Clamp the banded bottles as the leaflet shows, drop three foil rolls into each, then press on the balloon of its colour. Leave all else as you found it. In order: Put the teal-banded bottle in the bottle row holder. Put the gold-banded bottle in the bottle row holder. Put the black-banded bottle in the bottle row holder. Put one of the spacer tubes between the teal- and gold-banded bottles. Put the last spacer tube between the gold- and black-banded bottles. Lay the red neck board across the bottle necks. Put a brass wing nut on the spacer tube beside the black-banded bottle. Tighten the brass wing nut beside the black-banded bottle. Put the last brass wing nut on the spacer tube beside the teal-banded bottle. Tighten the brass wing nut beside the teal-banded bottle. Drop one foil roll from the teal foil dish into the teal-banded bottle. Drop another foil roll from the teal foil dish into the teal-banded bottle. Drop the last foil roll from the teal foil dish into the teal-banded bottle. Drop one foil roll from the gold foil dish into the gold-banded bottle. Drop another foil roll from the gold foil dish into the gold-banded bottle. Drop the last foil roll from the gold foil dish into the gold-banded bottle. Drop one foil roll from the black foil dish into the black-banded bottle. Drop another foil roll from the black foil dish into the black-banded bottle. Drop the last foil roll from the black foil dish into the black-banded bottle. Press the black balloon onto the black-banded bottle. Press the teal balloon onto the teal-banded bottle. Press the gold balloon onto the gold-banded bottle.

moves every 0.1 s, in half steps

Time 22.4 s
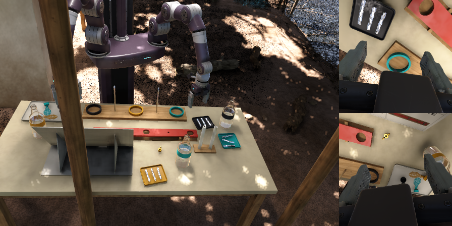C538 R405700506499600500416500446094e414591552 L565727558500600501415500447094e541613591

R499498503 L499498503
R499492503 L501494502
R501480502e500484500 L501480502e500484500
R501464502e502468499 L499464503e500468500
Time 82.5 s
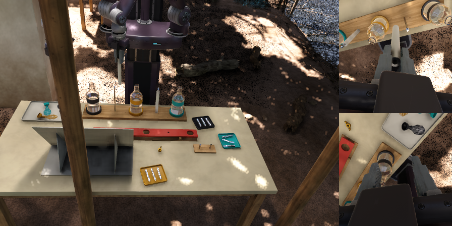C538 R379688555500600500421500561055e406576589 L453676567501600500407501537016e492570601

L434476533501516502500
L464486521
L487494510
L499498503501502502500
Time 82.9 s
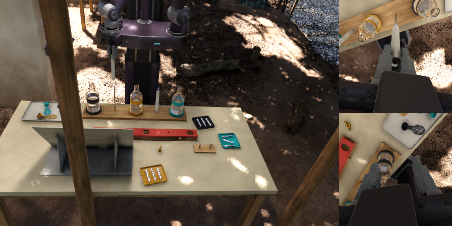C538 R379688555500600500421500561055e406576589 L446674571500600500409500542016e488571603

hold
hold
L505516509
L508532514
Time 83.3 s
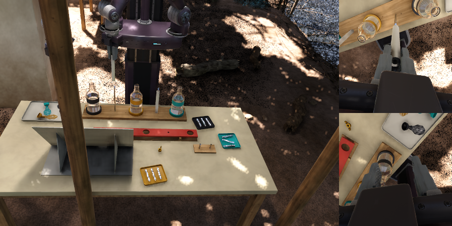C538 R379688555500600500421500561055e406576589 L447676572500600500409500542016e488571603

L507538512498498501500
L504536507
L503530505
L502522503
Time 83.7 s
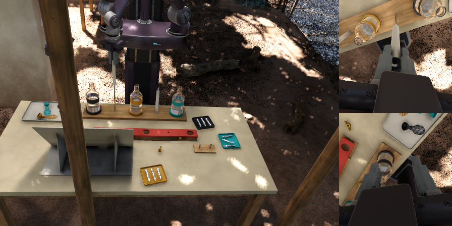C538 R379688555500600500421500561055e406576589 L447684573500600500409500541016e485575602

L502518503
L504514502
L503508501
hold
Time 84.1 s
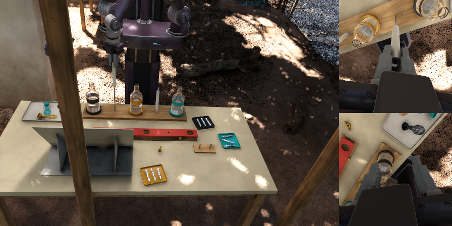C538 R379688555500600500421500561055e406576589 L447687573500600500409500541016e484576601

hold
hold
L502532503
L502568503
L501590502
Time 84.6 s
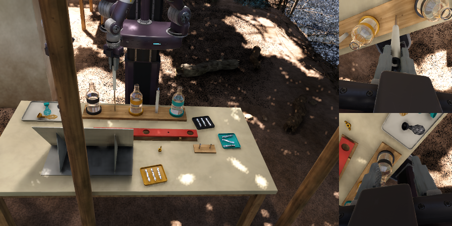C538 R380688555500600500421500561055e406576589 L447694573500600500409500541016e481581599

L501592502
L501596502
L501594502
L503592501
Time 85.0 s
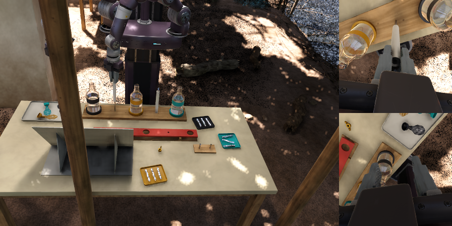C538 R379688555500600500421500561055e406576589 L447714573500600500409500541016e475596594

L504586502
L502570503
Re498502501 L501548502e482542489
L501524502500502500500
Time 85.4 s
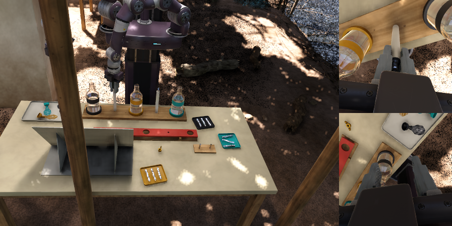C538 R379688555500600500421500561055e406576589 L447729573500600500409500541016e471608591

hold
hold
hold
L501498502500500500524
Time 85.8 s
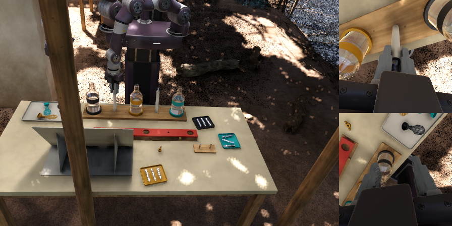C538 R380688555500600500421500561055e406576589 L447730573501600500409500542016e470609590

hold
hold
hold
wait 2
L504466502498498501540
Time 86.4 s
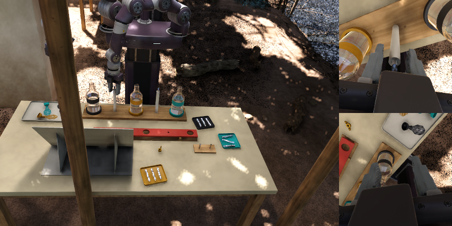C538 R379688555500600500421500561055e406576589 L447730573501600500409500542040e470609590

L504434502498500501540
L508424498500506500521
L517430490500512500500
L540442470500522500500
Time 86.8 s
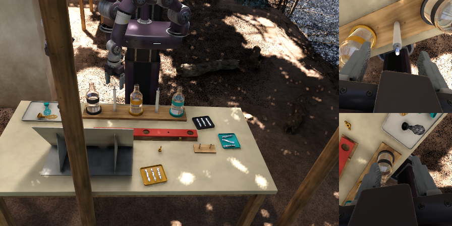C538 R379688555500600500421500561055e406576589 L449716572500600499411500546082e474596592

L562458451501532497500
L577480437501538497500
L584500434500540500500
L583522436500540500500
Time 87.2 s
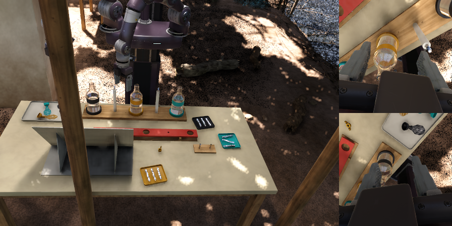C538 R380688555500600500421500561055e406576589 L463711559499600500426499567082e485592584

L578540439499540498500
L573556442499540498500
L569564444499540498500
L567570448497540499500
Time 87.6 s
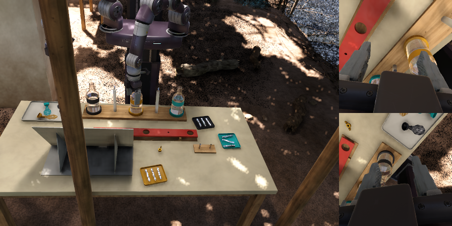C538 R379688555500600500421500561055e406576589 L478722546500600501448499586082e494602573

L565574449497542499500
L564576450497542499500
L564574450497540499500
L559566455497536499500
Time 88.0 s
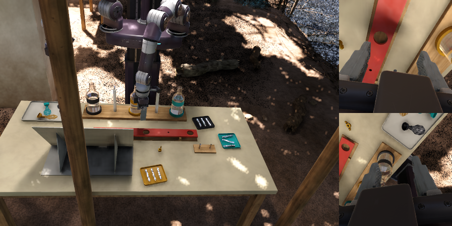C538 R380688555500600500421500561055e406576589 L491738536500600501476499597082e502618564

L552554461497530499500
L531532478497518499500
L512510493497508499500
hold
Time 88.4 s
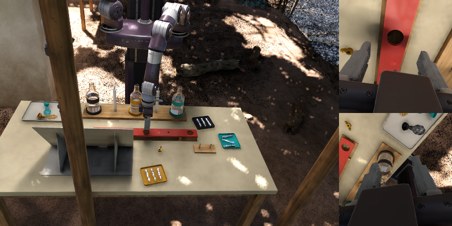C538 R380688555500600500421500561055e406576589 L498746530500600501490499600082e507626561

hold
L500528500
L502558499
L501572502
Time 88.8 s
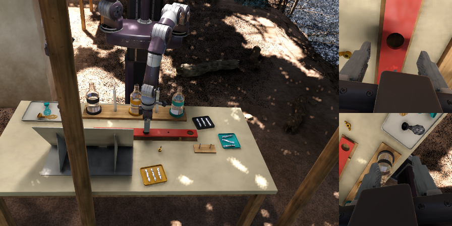C538 R379688555500600500421500561055e406576589 L497752530500600501491499600082e507632561

L501570502
L502554503
L502536503
L501518502
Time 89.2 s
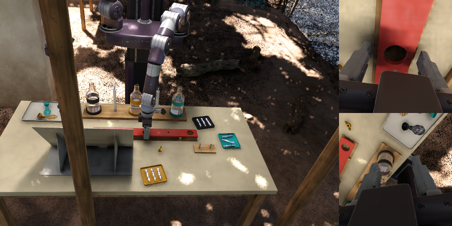C538 R380688555500600500421500561055e406576589 L497764530500600501491499600082e507645562

hold
hold
hold
L503498501500500500460
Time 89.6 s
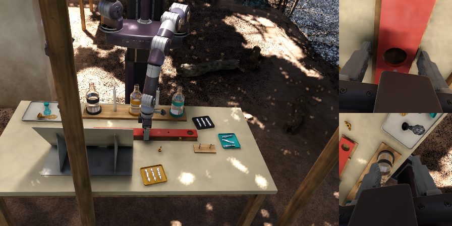C538 R379688555500600500421500561055e406576589 L497765530500600500491500600082e507646562

L503498501500500500460
L501498502498500501460
L501498502498500501490
L501498502500500500490
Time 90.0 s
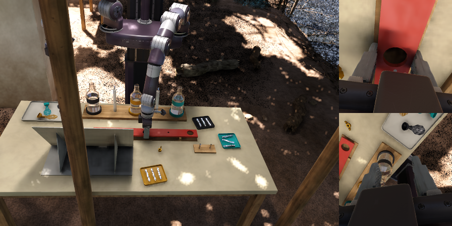C538 R380688555500600500421500561055e406576589 L498765530500600500491500600057e507646562

L501498502501500502490
hold
hold
hold
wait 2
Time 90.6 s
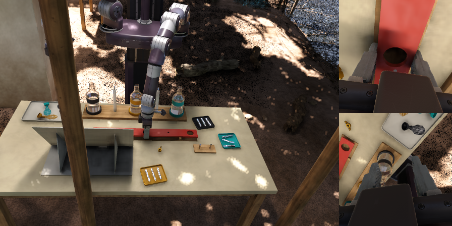C538 R380688555500600500421500561055e406576589 L497765530500600500491500600057e507646562

L500466504
L498432508
L491410517
L485404527
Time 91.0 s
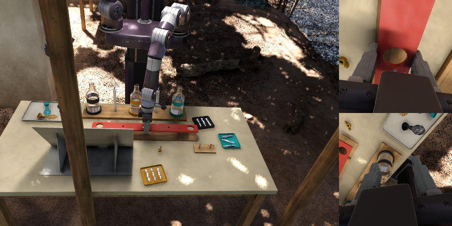C538 R380688555500600500421500561055e406576589 L497753531499600499490501600057e506633561

L481404536
L478408542
L476412546502500499500
L475414549
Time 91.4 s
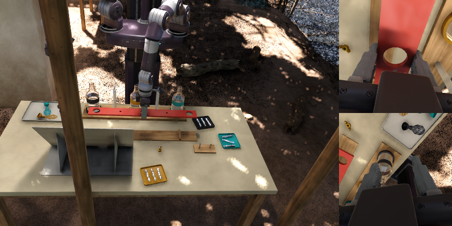C538 R379688555500600500421500561055e406576589 L492734539500600499490501600057e502612566

L472416553
L470418556
L468428564
L466436570
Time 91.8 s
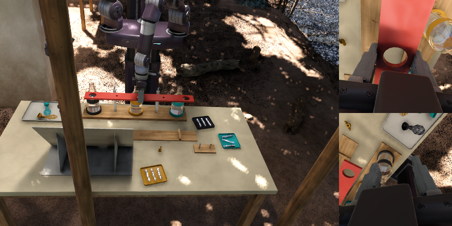C538 R379688555500600500421500561055e406576589 L485717550500600499490501600057e498595575

L467452572
L472468564
L484484541
L496494516
